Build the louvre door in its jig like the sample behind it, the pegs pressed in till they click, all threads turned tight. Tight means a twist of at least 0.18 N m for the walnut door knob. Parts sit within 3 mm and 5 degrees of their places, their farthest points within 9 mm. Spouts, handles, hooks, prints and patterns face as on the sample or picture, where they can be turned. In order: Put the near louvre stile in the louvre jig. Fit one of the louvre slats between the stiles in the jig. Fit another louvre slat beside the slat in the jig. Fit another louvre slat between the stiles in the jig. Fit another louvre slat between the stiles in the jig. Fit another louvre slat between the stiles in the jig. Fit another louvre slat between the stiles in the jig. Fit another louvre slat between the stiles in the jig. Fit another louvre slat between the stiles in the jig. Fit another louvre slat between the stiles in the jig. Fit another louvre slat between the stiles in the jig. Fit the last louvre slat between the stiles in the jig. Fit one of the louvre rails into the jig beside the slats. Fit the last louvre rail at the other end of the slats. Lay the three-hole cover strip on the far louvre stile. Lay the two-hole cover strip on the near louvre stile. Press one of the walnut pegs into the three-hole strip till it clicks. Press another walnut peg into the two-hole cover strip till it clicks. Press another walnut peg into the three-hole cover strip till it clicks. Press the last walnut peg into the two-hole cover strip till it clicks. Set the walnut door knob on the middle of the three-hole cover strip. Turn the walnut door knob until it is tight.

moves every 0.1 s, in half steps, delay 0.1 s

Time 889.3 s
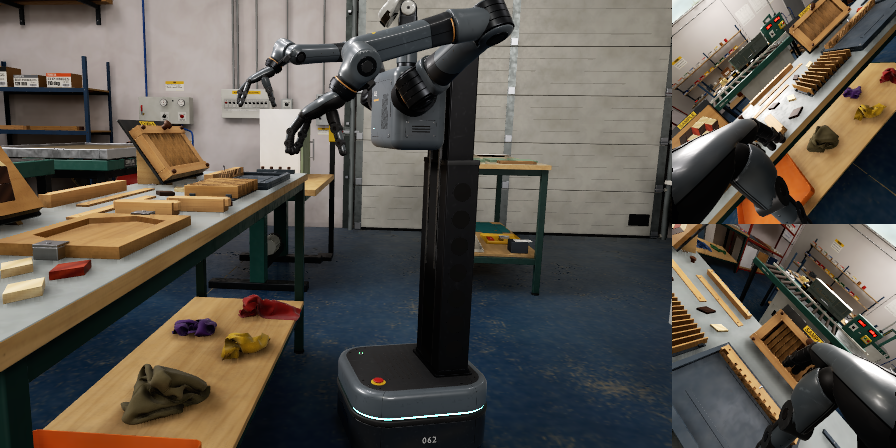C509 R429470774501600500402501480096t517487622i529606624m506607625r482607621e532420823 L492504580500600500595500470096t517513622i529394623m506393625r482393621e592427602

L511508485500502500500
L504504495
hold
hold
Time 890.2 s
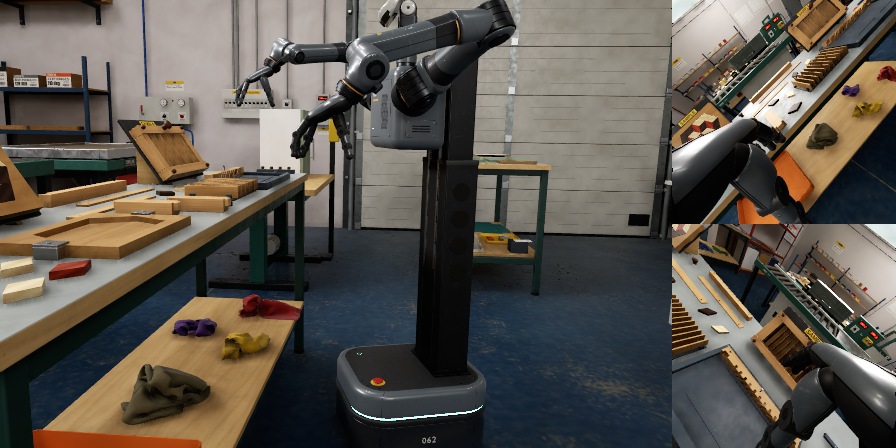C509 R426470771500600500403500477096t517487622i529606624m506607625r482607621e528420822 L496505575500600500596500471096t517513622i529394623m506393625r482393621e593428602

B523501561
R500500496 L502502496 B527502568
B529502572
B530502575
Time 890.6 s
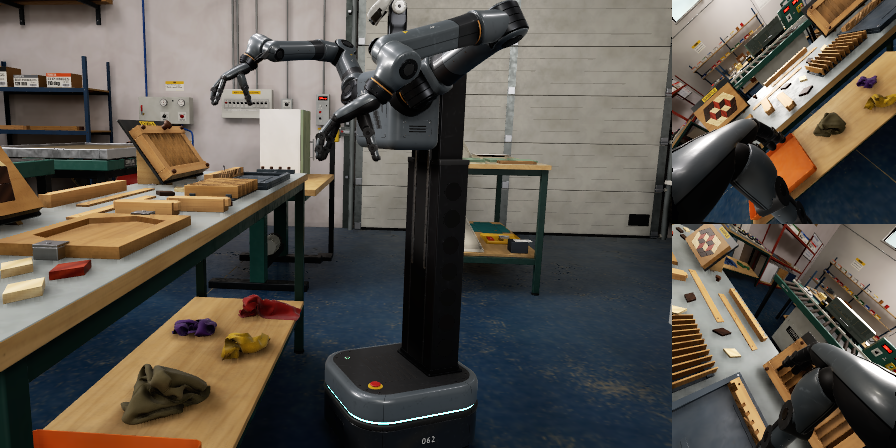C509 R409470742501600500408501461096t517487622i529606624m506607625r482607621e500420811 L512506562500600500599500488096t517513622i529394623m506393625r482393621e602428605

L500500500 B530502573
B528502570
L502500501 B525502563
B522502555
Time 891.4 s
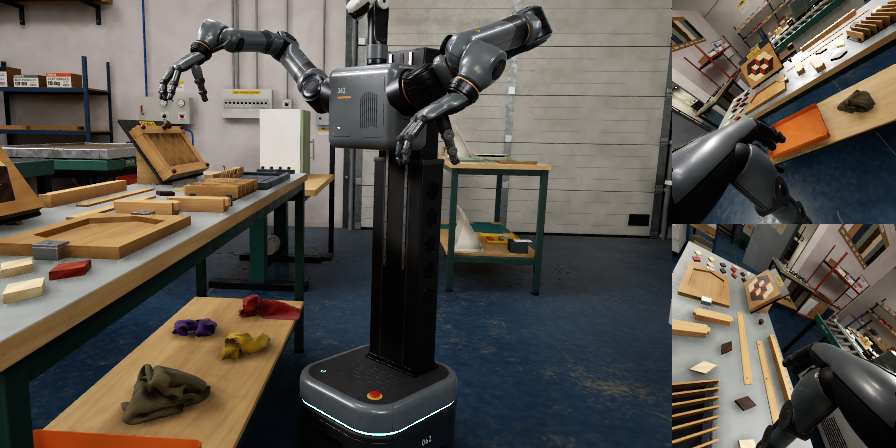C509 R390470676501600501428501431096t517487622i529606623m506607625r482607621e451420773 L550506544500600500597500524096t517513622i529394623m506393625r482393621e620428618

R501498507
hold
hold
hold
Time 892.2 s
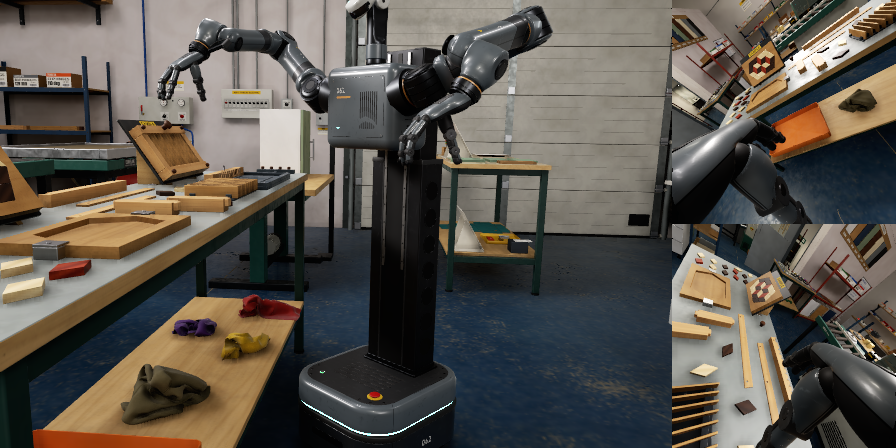C509 R390470675500600501428501430096t517487622i529606623m506607625r482607621e451420772 L551506544500600500597500525096t517513622i529394623m506393625r482393621e620428617

R460476497491506505500e476526505
R448470496487508505500e468534504
R434466499485510505500e461540499
R424464501484514507500e455548494
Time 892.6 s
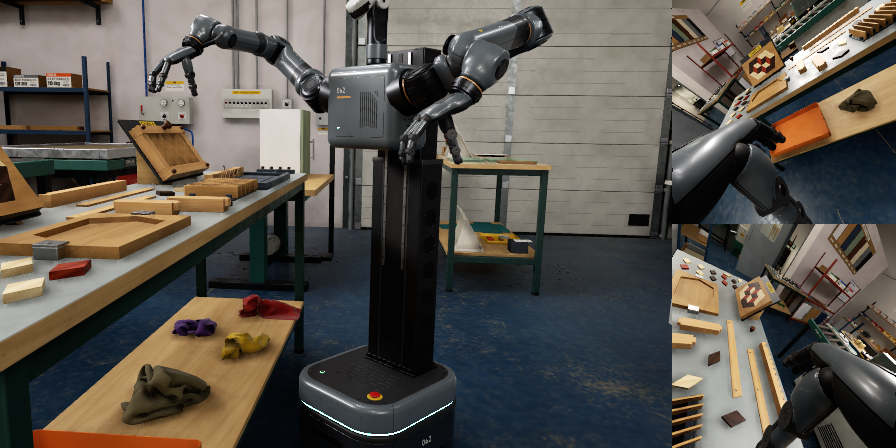C509 R382465674497600494426494433096t517487622i529606623m506607625r482607621e446425772 L551506544500600500597500525096t517513622i529394623m506393625r482393621e620428618

R412466503484518507500 L498500499
R405474504483520504500
R398486506482524501500
R394498504484526502500
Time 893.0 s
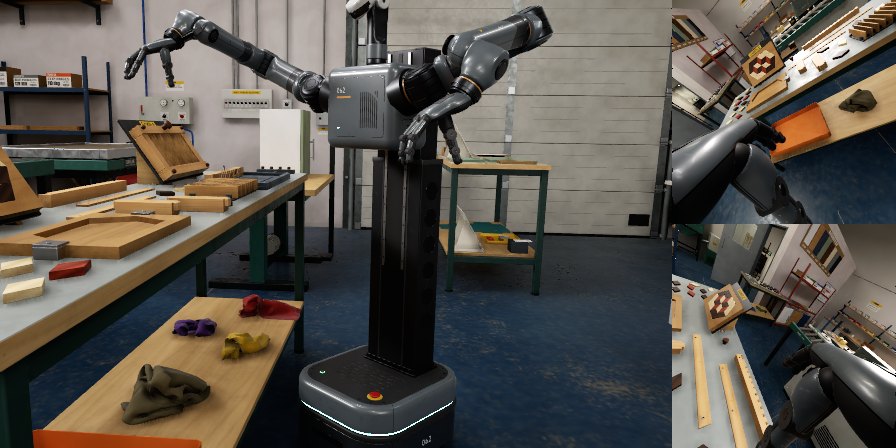C509 R363458674492598483418484445096t517487622i529606623m506607625r482607621e435437770 L551506544500600500597500525096t517513622i529394623m506393625r482393621e620428617

R395514502486528498500
R400532496489528495500
R406548487492530492500e450566427
R419562477498530490500e456568419 L500500500
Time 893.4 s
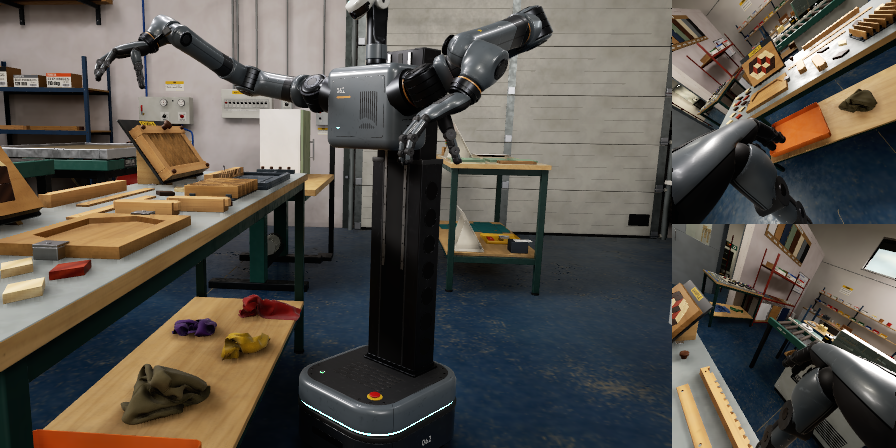C509 R340460674490596474409481464096t517487622i529606623m506607625r482607621e423453760 L551506544500600500597500525096t517513622i529394623m506393625r482393621e620428617

R431574467502528490500e465564412
R447580456505526489500e475552409
R462584450508526490500e482550406
R480582444513524490500e490544403
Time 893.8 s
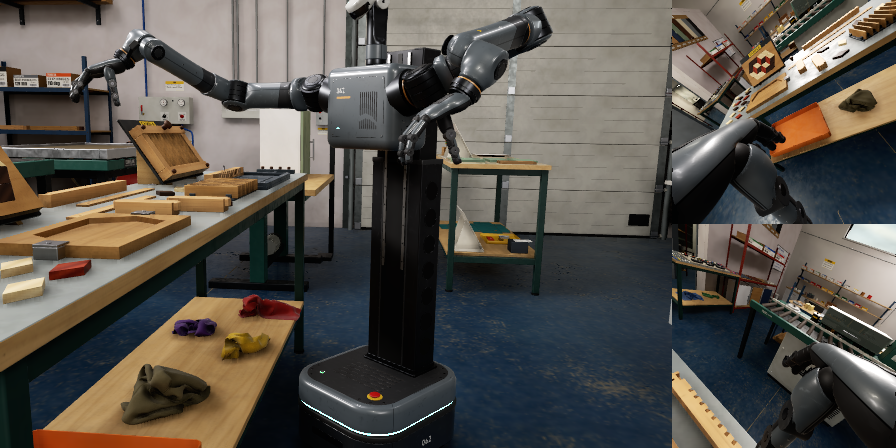C509 R325475667493597476402489484096t517487622i529606623m506607625r482607621e414466741 L551506544500600500597500525096t517513622i529394623m506393625r482393621e620428617

R494580441515520491500e497536408
R503570441514516493500e504530413
R511562442516514493500e509522415
R518552447517512496500e511514427
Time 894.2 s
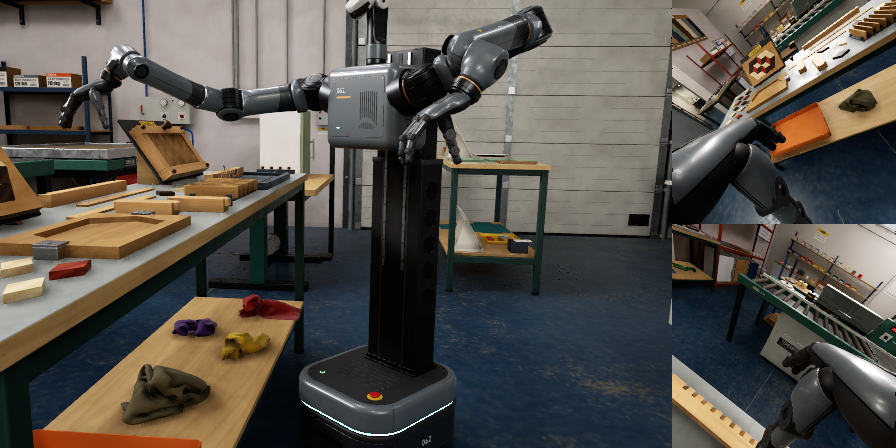C509 R323492655498599486400498499096t517487622i529606623m506607625r482607621e413474720 L551506544500600500597500525096t517513622i529394623m506393625r482393621e620428617

R521540455514510497500e512510440
R520532463512508498500e514510451
R516524472511504500500e512508462
R512516481506502500500e506506474
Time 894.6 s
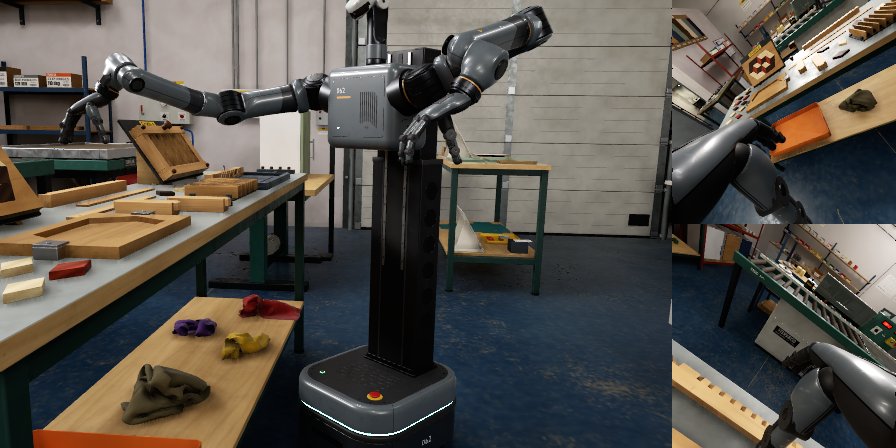C509 R327502645500600496400500507096t517487622i529606623m506607625r482607621e416476706 L551506544500600500597500525096t517513622i529394623m506393625r482393621e620428617

R508508490504502500500
hold
R500500500
hold
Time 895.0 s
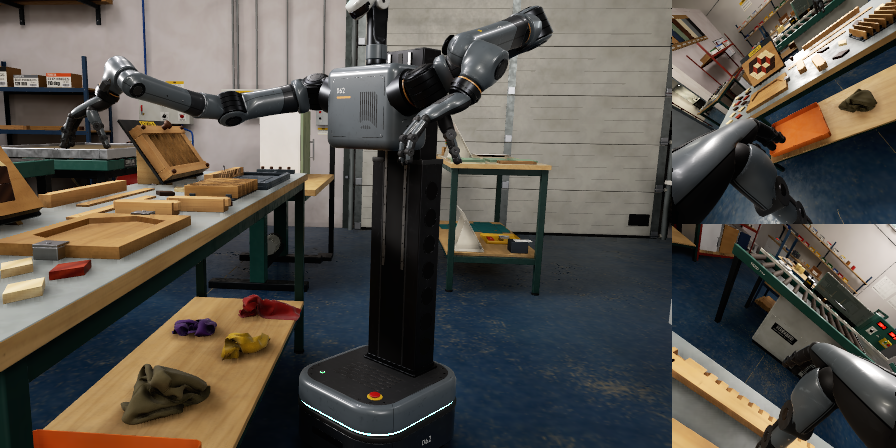C509 R329504643500600501400500508096t517487622i529606623m506607625r482607621e417477703 L551506544500600500597500525096t517513622i529394623m506393625r482393621e620429617

hold
R501516498t500503501i500497501m500497500r500497500
R501536498t500508502i499492501m500491500r501491500
R500558500498500499500t500511502i499489501m500488500r501488500
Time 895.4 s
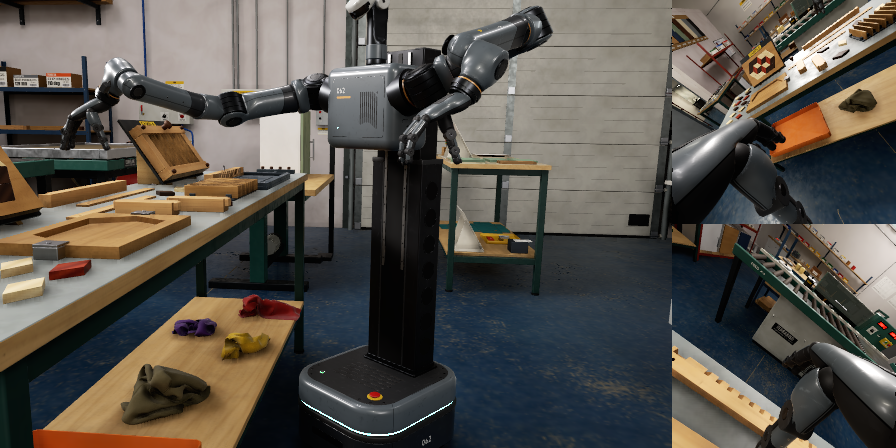C509 R329507643500600500400500508096t517488622i529605624m506606625r482605621e417478703 L551506544500600500597500525096t517513622i529394623m506393625r482393621e620429617

R500570500t500510501i499488500m500488500r501488500
R500566500t500512500i499489500m500488500r501488500
R500554500t500510500i499488500m500488500r501488500
R500538500t500510500i499488500m500488500r501488500
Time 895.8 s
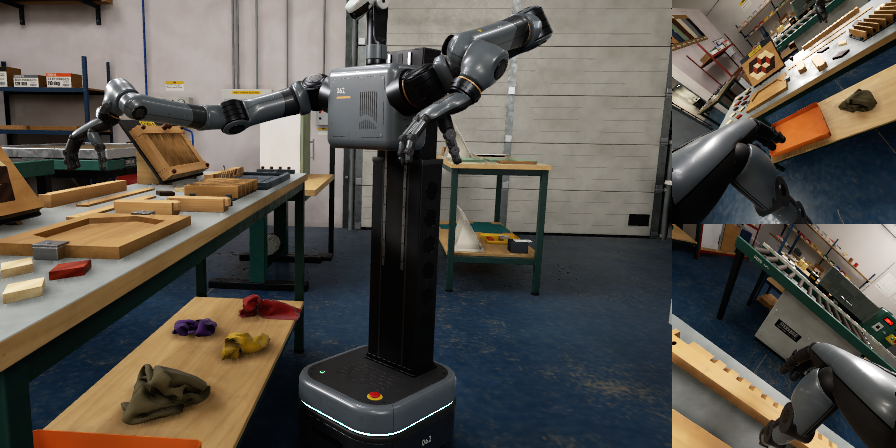C509 R328520642500600499400500508071t517502624i527589625m506590625r484590621e419483703 L551506544500600500597500525096t517513622i529394623m506393625r482393621e620429617

R502526501t500511500i500495500m500494500r500495500
R500512500i500495500m500495500r500495500
Rt500502500i500497500m500498500
Rt501515498i499487499m500493499
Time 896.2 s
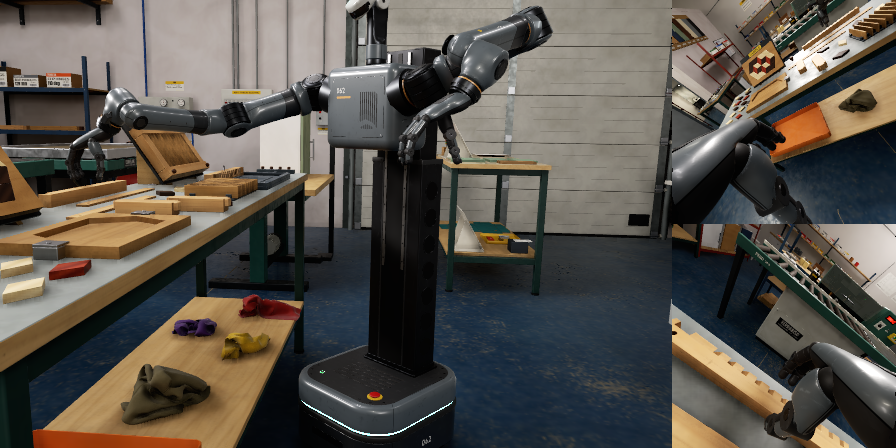C509 R329525642500600499400500508051t517514624i527580625m506581625r484581621e419486703 L551506544500600500597500525096t517513622i529394623m506393625r482393621e620429617

Rt500501500i500499500m500498500
R500502500t500513498i500493499m500495499r500499500
R498514499t499494500i501505500m500501500
R494528498
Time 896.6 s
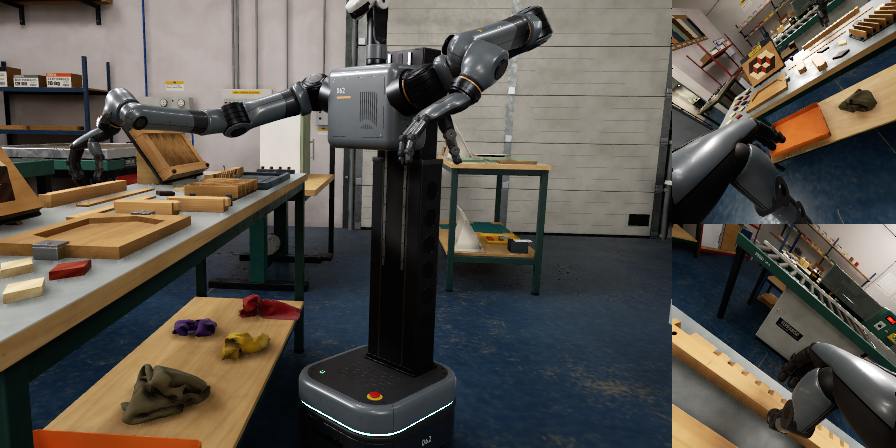C509 R328526642500600499400500508037t517522623i526574624m506577624r485579621e419486703 L551506544500600500597500525096t517513622i529394623m506393625r482393621e620429617

R494532498
R498530499
R500526500
R500520500
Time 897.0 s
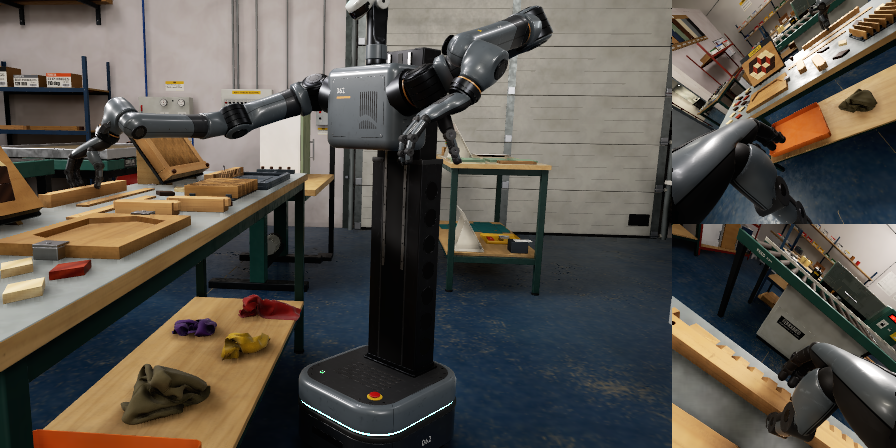C509 R328532642501600500400501508046t517515623i526578624m506578624r485579621e421487701 L551506544500600500597500525096t517513622i529394623m506393625r482393621e620429617

R500512500
hold
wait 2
Rt500506500i500496500m500496500r500495500
hold
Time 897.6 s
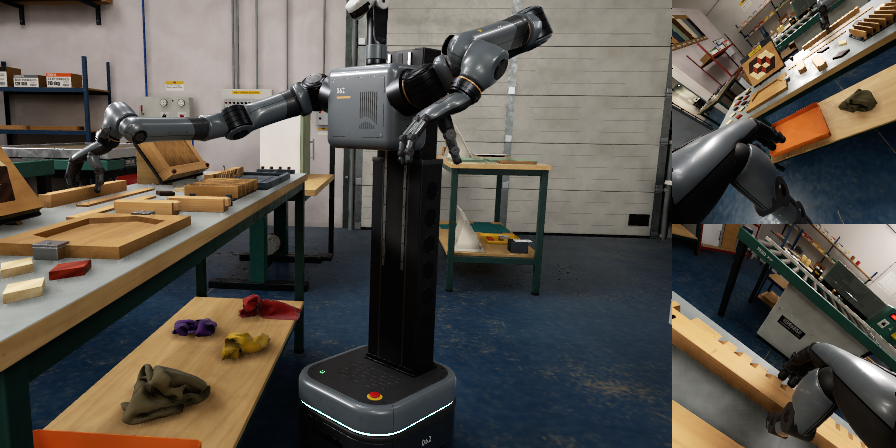C509 R328535642500600499400500508046t517515623i526578624m506578624r485579621e421488700 L551506544500600500597500525096t517513622i529394623m506393625r482393621e620429617

Ri500496500m500496500r500495500
Rt500504500i500496500m500496500r500495500
Rt500503500i500496500m500496500r500495500
Rt500503500i500496500m500496500r500495500
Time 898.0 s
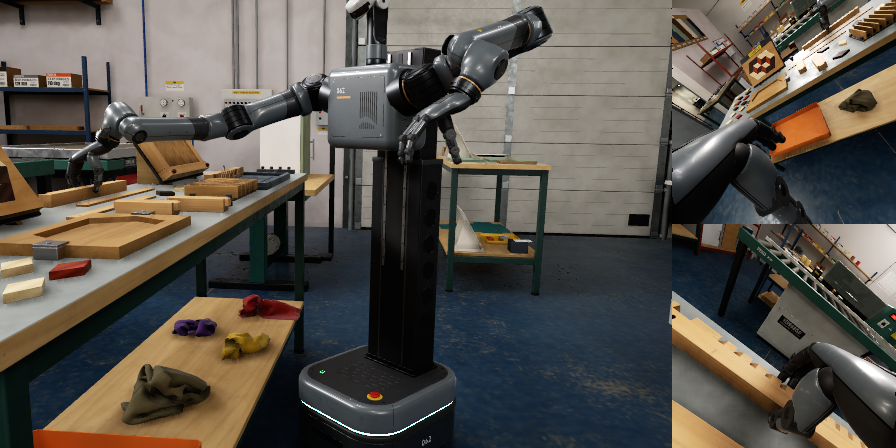C509 R328535642500600499400500508036t517521623i526573624m506573624r485573621e421488700 L551506544500600500597500525096t517513622i529394623m506393625r482393621e620429617

Rt500503500i500496500m500496500r500495500
Rt500504500i500496500m500496500r500494500
Rt500499500i500496500m500496500r500499500
Rt500501500i500501500m500501500r500498499
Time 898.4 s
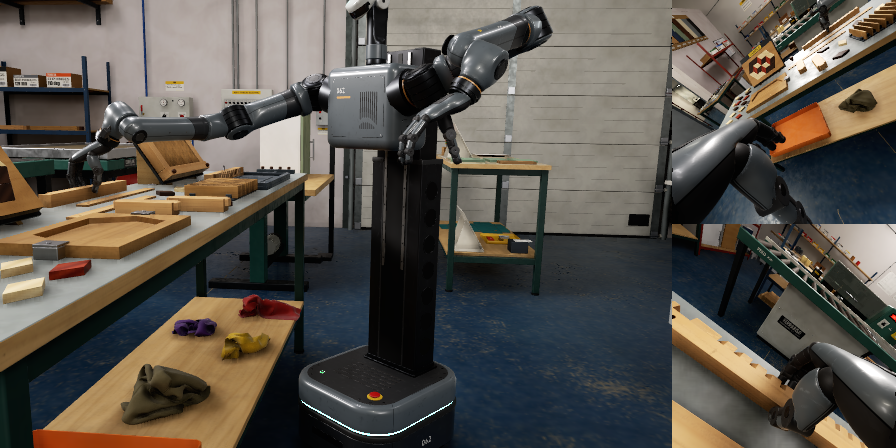C509 R328535642500600499400500508029t517523624i525569625m506568624r486568622e421487700 L551506544500600500597500525096t517513622i529394623m506393625r482393621e620429617

Rt501514497i500495499m500498499r500497499
Rt503528492i499488496m500495498r500496499
Rt504535487i499482494m500491497r500495499
Ri499482494m500491497r500494498
R500492500t504533487i498481494m500490497
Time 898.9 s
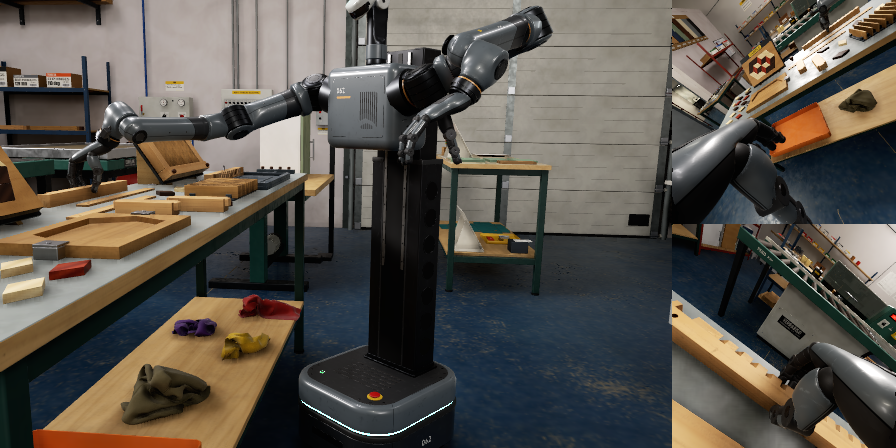C509 R328535642500600499400500508026t517525623i525568624m506568624r486568621e421488700 L551506544500600500597500525096t517513622i529394623m506393625r482393621e620429617

R500478500
R500456500
R502434501
R507422499500498500500
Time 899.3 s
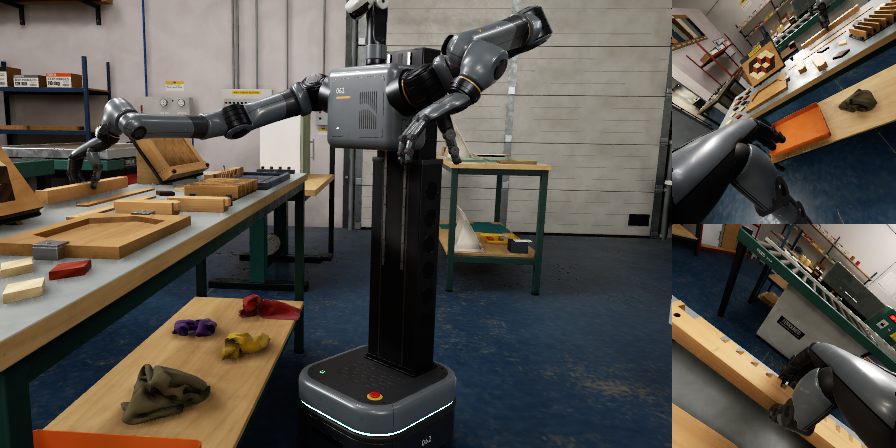C509 R328531642500600500400500508026t517526623i525568624m506567624r486568621e420487701 L550506544500600500597500525096t517513622i529394623m506393625r482393621e620429617

R514422497500496500500
R538438487500490500500e491498531
R569462481500484500500e494520547
R591482473500480500500e502534548
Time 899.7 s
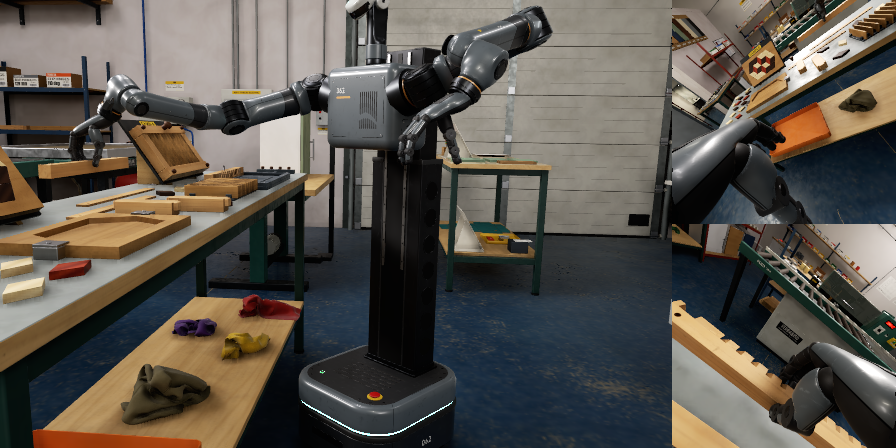C509 R332515641500600499400500504026t517526623i525568624m506567624r486568621e418484705 L550506544500600500597500525096t517513622i529394623m506393625r482393621e620428617

R601492470500476500500
R606498468501474498500
R606502468501474498500
R606500468501476498500
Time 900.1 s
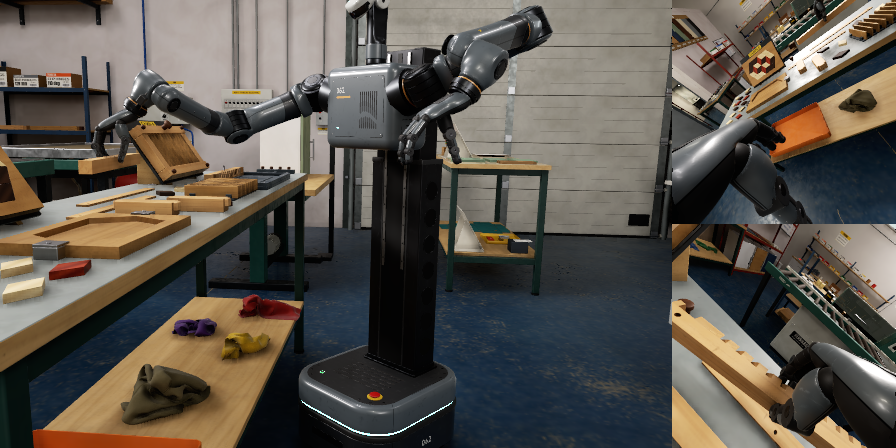C509 R353513635499600499401499487026t517526623i525568624m506567624r486568621e419492715 L551506544500600500597500525096t517513622i529394623m506393625r482393621e620428617

R608500469501476498500
R606502468501476498500e510520508
R607502466501474498500e508516506
R604500467501474498500
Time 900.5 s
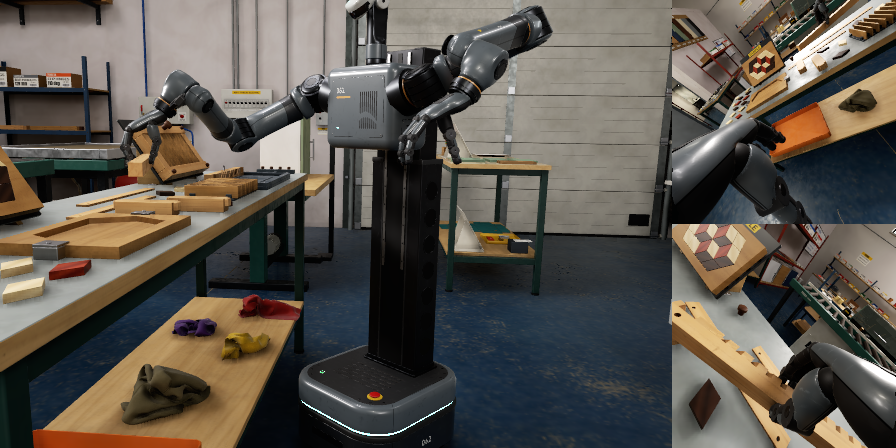C509 R375513628499600500405499470026t517526623i525568624m506567624r486568621e422498718 L551506544500600500597500525096t517513622i529394623m506393625r482393621e620428617

R599500470501476498500t502533487m500490496
R587502473501480498500
R572500478501484498500
R554498484498488499500
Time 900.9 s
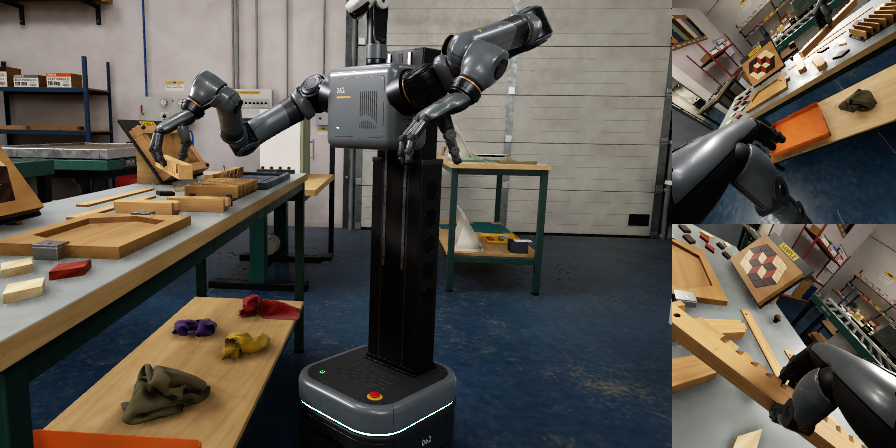C509 R396514622500600500411500453026t517526623i525568624m506567624r486568621e424502717 L551506544500600500597500525096t517513622i529394623m506393625r482393621e620428617

R538498487498490499500
R522498494
hold
hold
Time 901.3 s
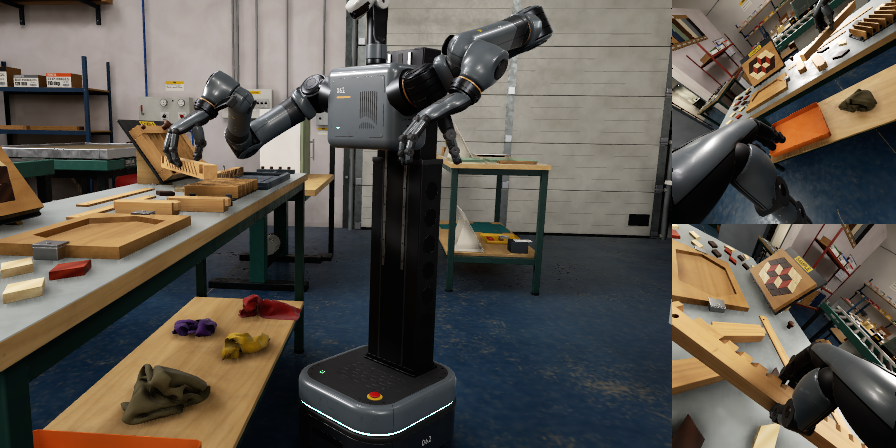C509 R405514619500600499415500447026t516526623i525568624m506568624r486568621e425503715 L551506544500600500597500525096t517513622i529394623m506393625r482393621e620428617

hold
R501498498 L502500501 B497500496
B490500488
B479500477
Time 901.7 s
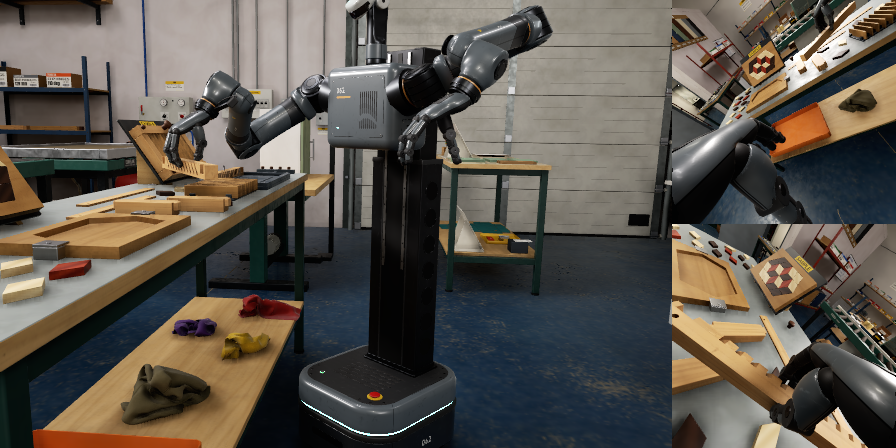C509 R405514619500600499415500448026t516526623i525568624m506568624r486568621e426503716 L550506544500600500597500524096t517513622i529394623m506393625r482393621e620428617

R501496509 B468501468
L503494508 B459501462
R506492507 B451501454
B444502445
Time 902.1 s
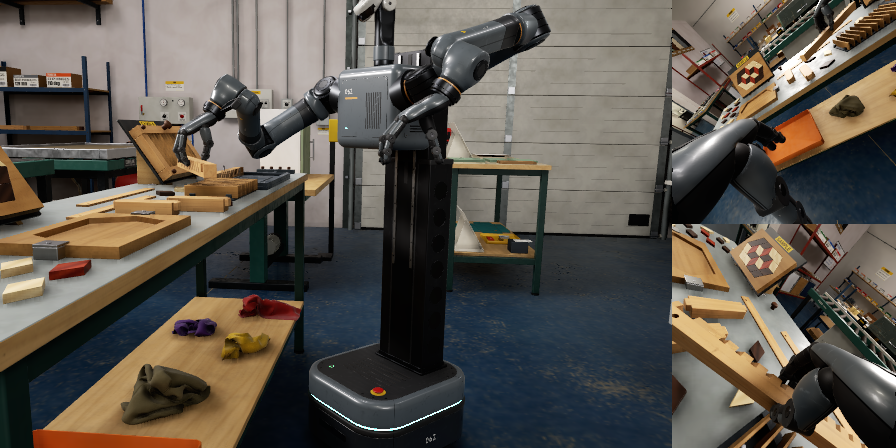C509 R406514644501600499409500458025t516526623i525568624m506568624r486568621e438503737 L541506552500600500599500513096t517513622i529394623m506393625r482393621e619428616

L502500501 B439502436
R503496503 B437503430
L501498503 B436503428
R499498502 L500500500 B436503426
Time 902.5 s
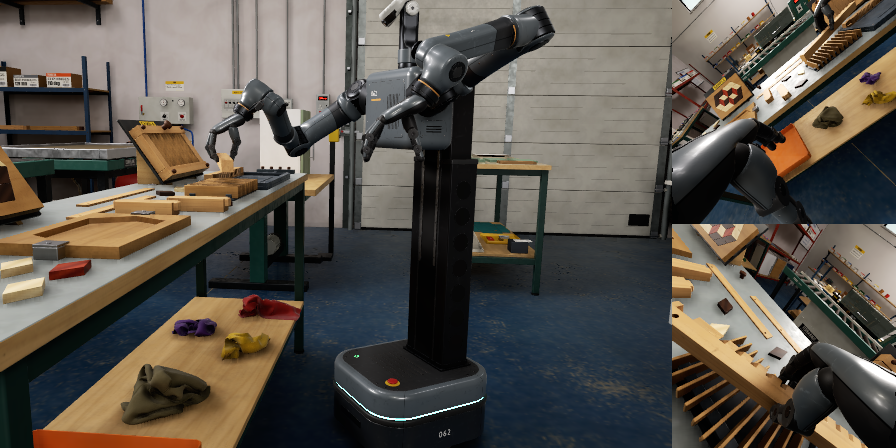C509 R419514687500600499403500477025t516526623i525568624m506568624r486568621e468503772 L533506570500600500600500493096t517513622i529394623m506393625r482393621e622428618

B438503430
B443502434
R502498496 B449502440
B457501449
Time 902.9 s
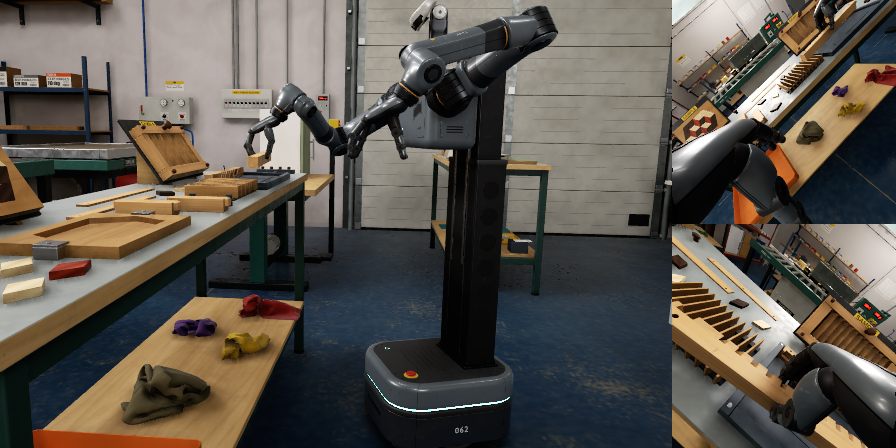C509 R441514731500600499400500498025t516526623i525568624m506568624r486568621e507503803 L527506592500600500596500472096t517513622i529394623m506393625r482393621e624428619

L497502497 B465501459
R495500496 L499502497 B475500471
Rt504532488m500489496r500495499 B486500483
L497502497 B497500492
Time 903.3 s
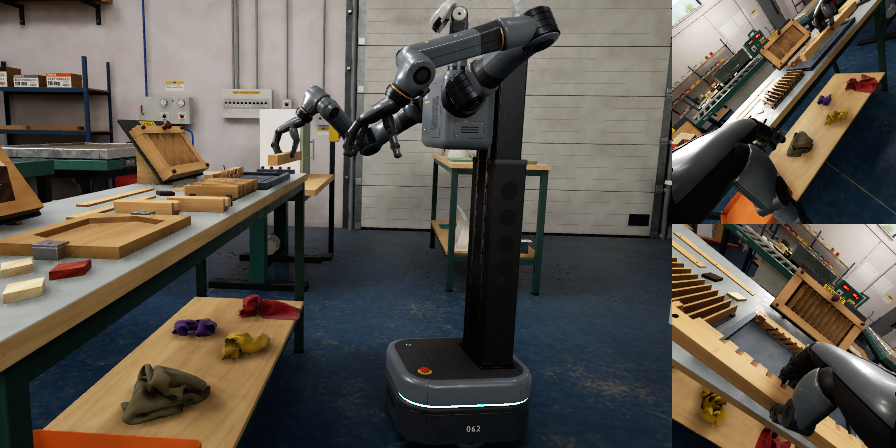C509 R458513753500600499401500511025t516526623i525568624m506568624r486568621e533503816 L526506605500600500591500460096t517513622i529394623m506393625r482393621e625428619

R496502494503498499500 L498504495 B508500487
L497502497 B518499473
R495502502 L493500501 B527498456
R494502508498502499500 B536498444
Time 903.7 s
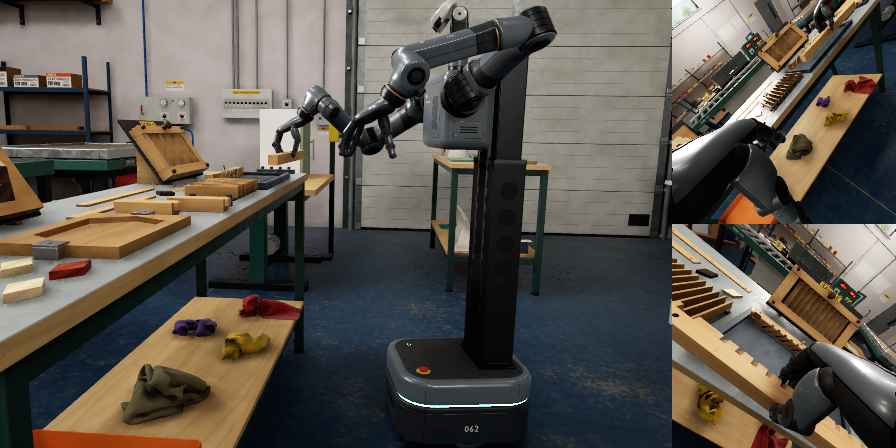C509 R456513757500600500401500514026t517526623i525568624m506567624r486568621e533503818 L520506606499600500590501457096t517513622i529394623m506393625r482393621e619428619

R496502509 L492500508 B543497437
B548496431
B551496425
B553496426
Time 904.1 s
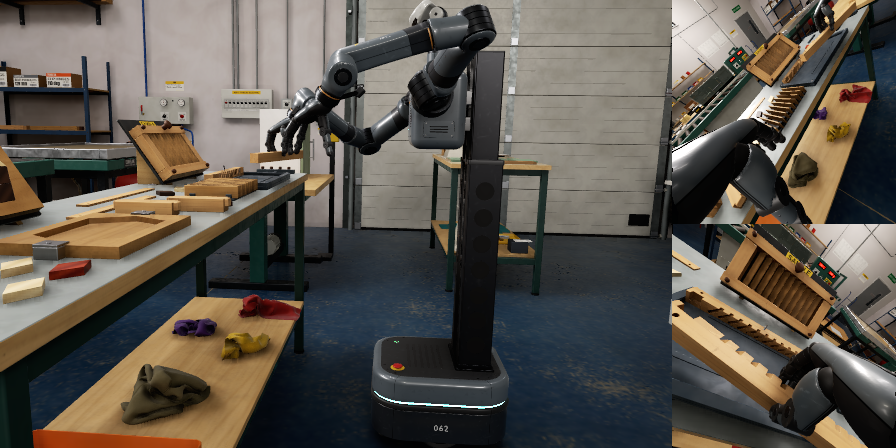C509 R445514786500600499405500532026t517526623i525568624m506567624r486568621e533503831 L479506626500600500581500441096t517513622i529394623m506393625r482393621e580428619

B552496428
B550496430
B546496436
B539497447
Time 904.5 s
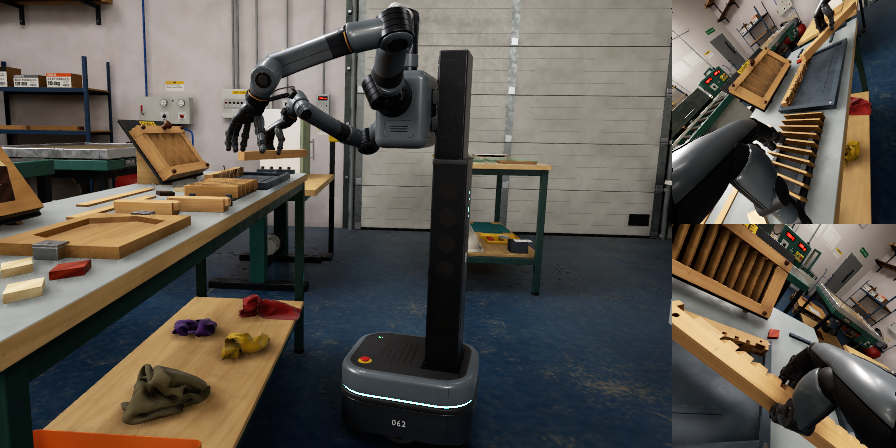C509 R438514823500600499415500553026t517526623i525568624m506567624r486568621e534503847 L436506659500600500565500424096t517513622i529394623m506393625r482393621e532428630

B531498460
L507498494 B523498473
R505492493 B512499485
R501494492 L506498492
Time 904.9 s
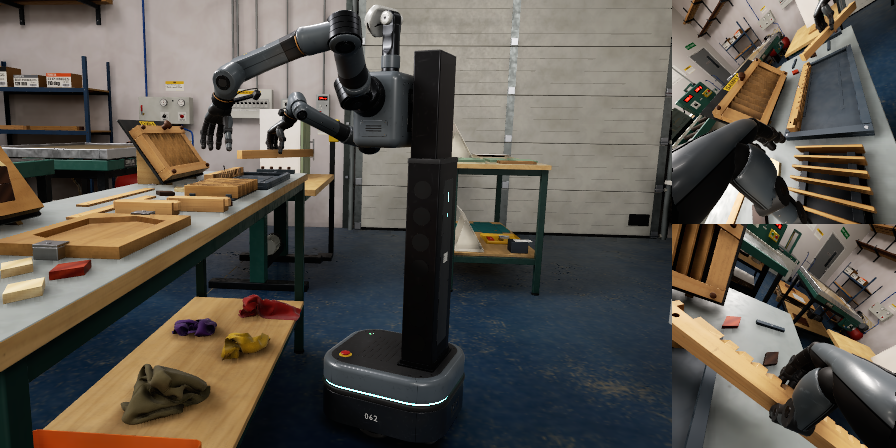C509 R438514846500600499423500564026t517526623i525568624m506567624r486568621e536503857 L412506685500600500554500416096t517513622i529394623m506393625r482393621e504428642

hold
hold
hold
hold
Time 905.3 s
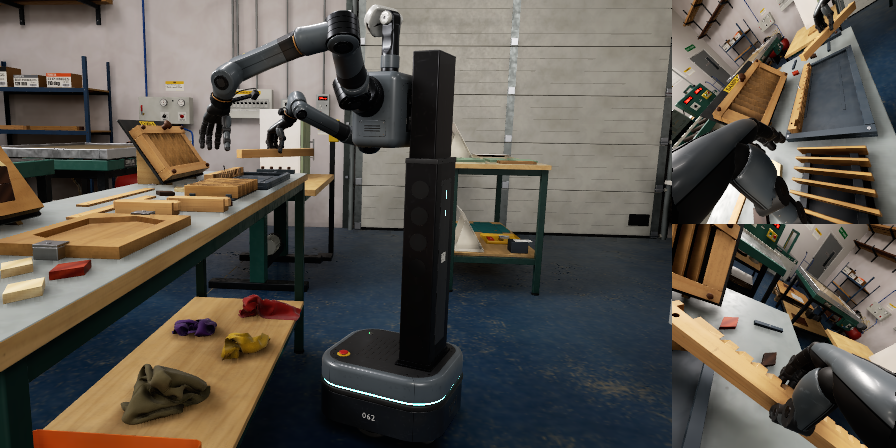C509 R438513845499600500423500564026t517526623i525568624m506567624r486568621e535503857 L413506684500600500554500416096t517513622i529394623m506393625r482393621e504428642

hold
hold
L503498499
hold
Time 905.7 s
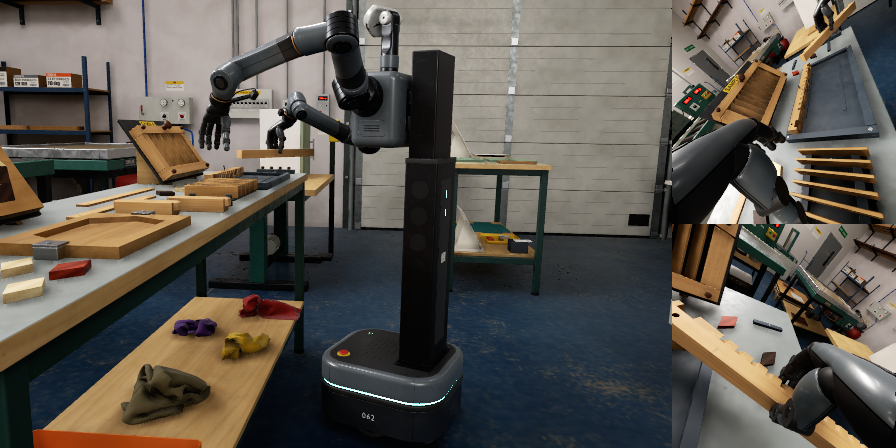C509 R437514846500600499423500564026t517526623i525568624m506567624r486568621e535503857 L412506685500600500554500416096t517513622i529394623m506393625r482393621e503428642

hold
R501498481500496500500 B500500500
R502498458500490500500
R504498432500484500500
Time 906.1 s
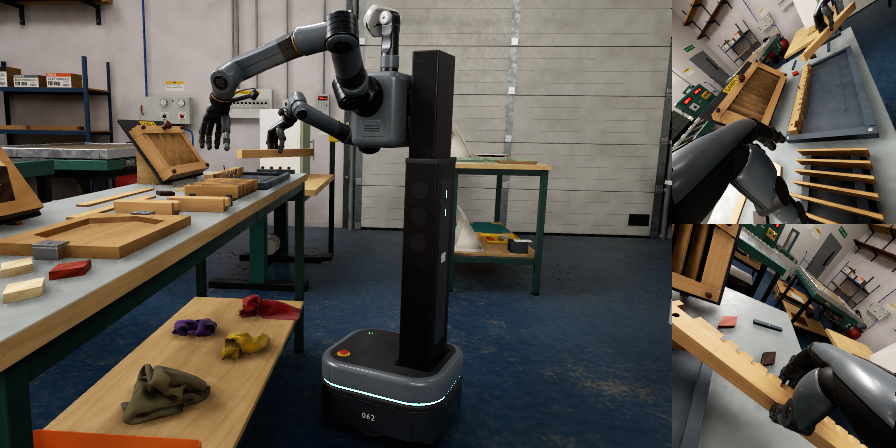C509 R438514846500600499423500564026t517526623i525568624m506567624r486568621e535503857 L412506685500600500554500416096t517513622i529394623m506393625r482393621e503428642

R505498414500482500500
R506500403500478500500
R505500398500476500500
R504500396501476498500
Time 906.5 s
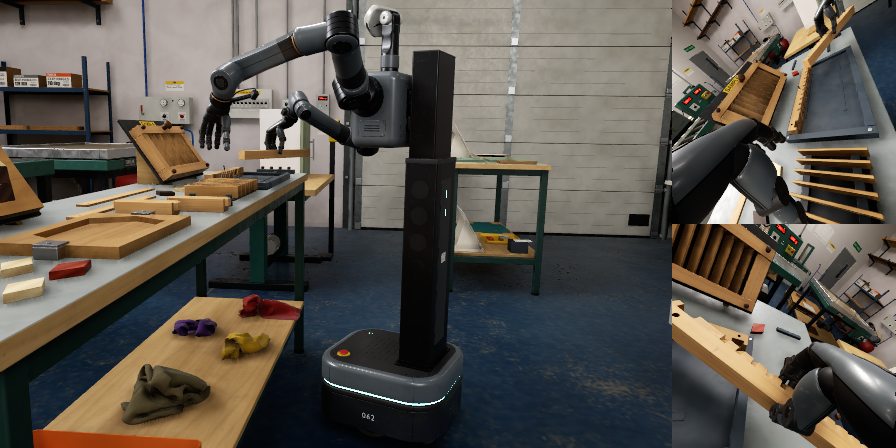C509 R439514828499600499415500552026t517526623i525568624m506567624r486568621e532506853 L412506685500600500554500416096t517513622i529394623m506393625r482393621e503428642

R506500396501476498500e469502476
R506500396498476499500e469500474
R507498395498476499500e467502469
R506500396500478500500e464502466
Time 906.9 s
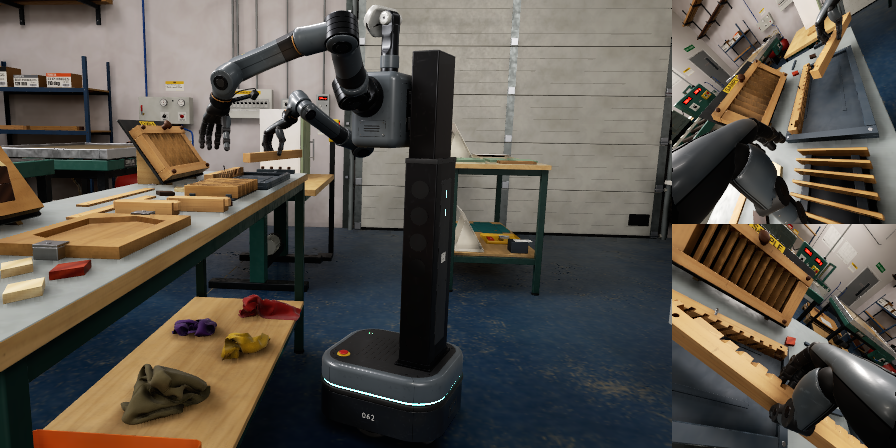C509 R440514805500600500407500536026t517526623i525568624m506567624r486568621e526507848 L412506685500600500554500416096t517513622i529394623m506393625r482393621e503428642

R506500396500478500500e465500464
R506500396498476499500e464498461
R506500403498478499500e466496462
R505508415500480500500
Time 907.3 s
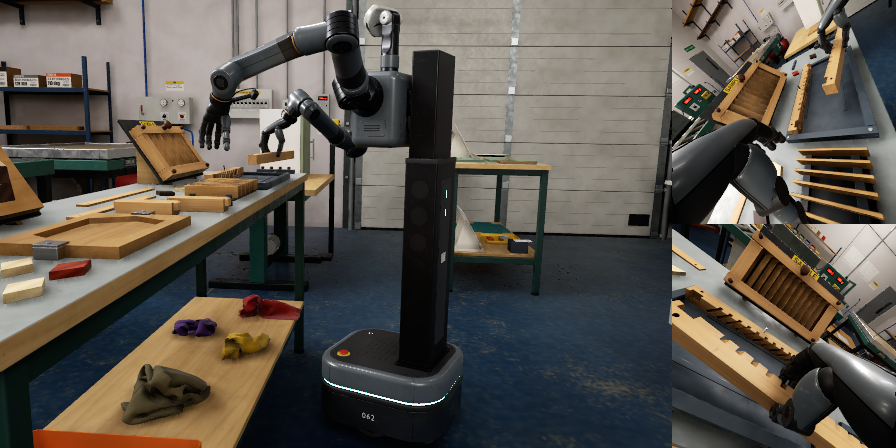C509 R441515782501600500402501519026t517526623i525568624m506567624r486568621e518507840 L412506685500600500554500416096t517513622i529394623m506393625r482393621e503428642

R503518434500484500500
R503532460
R502542484497496501500
R502540496
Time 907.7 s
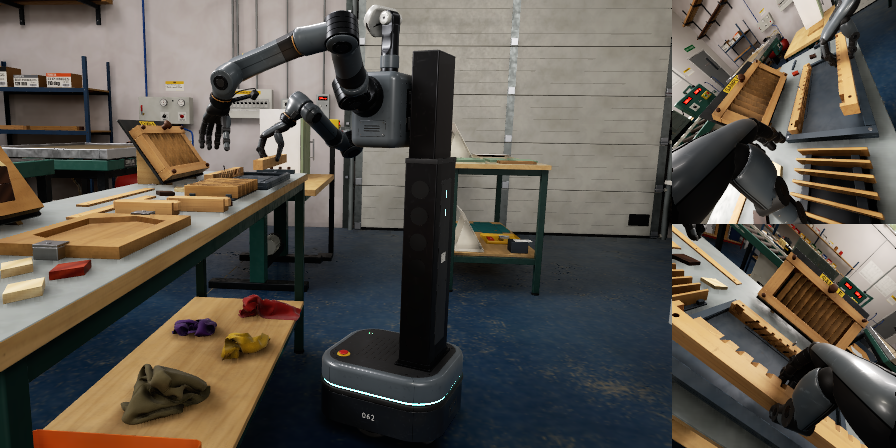C509 R442518768501600500400501508026t517526623i525568624m506567624r486568621e514507834 L412506685500600500554500416096t517513622i529394623m506393625r482393621e504428642

R500526500500500500500
R500512500
hold
hold
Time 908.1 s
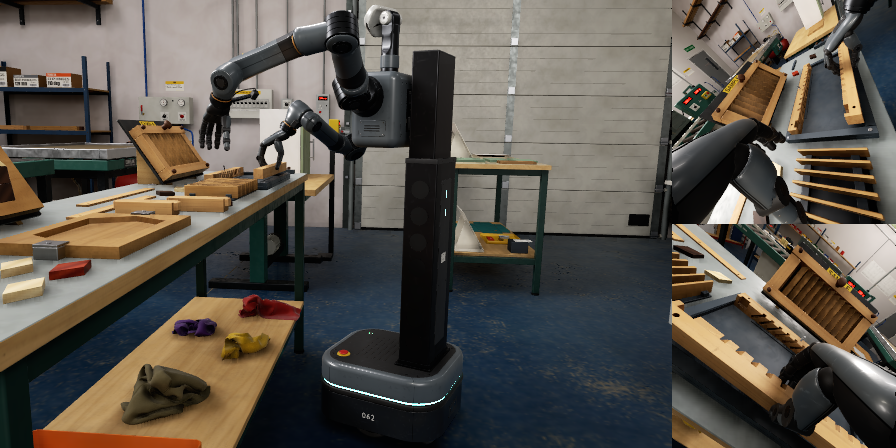C509 R442525767501600499400501507026t517526623i525568624m506567624r486568621e516509834 L412506685500600500554500416096t517513622i529394623m506393625r482393621e503428642

hold
hold
hold
R493502501500498500500
R486506503499496502500
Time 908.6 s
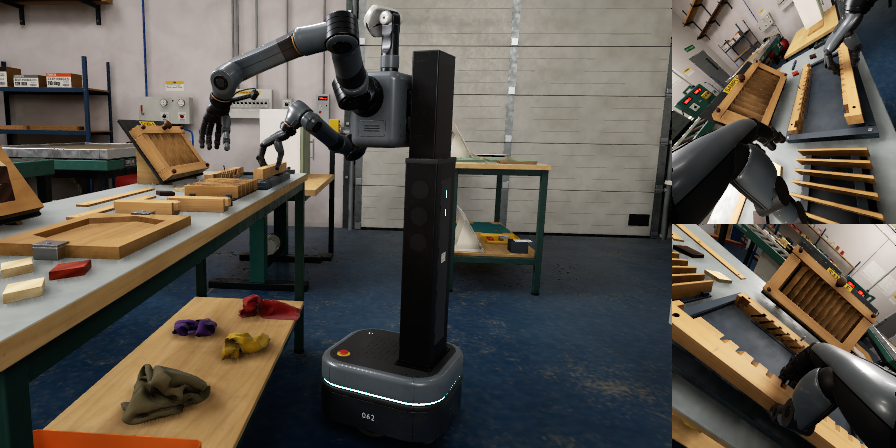C509 R442525767501600499400501508026t517526623i525568624m506567624r486568621e516509834 L412506685500600500554500416096t517513622i529394623m506393625r482393621e503428642

R488512502
R497514501
R504512500
R509510499
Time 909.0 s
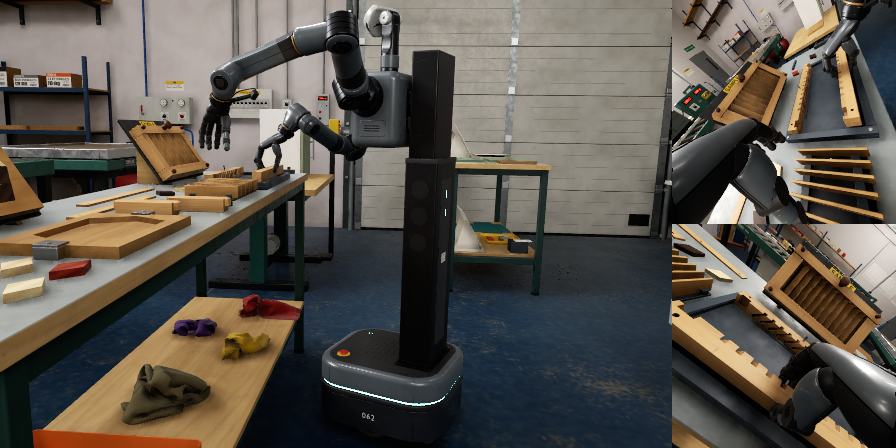C509 R439528767500600499400500506026t517526623i525568624m506567624r486568621e517510834 L412506685500600500554500416096t517513622i529394623m506393625r482393621e503428642

R507512499
R504512500
R502508501
hold
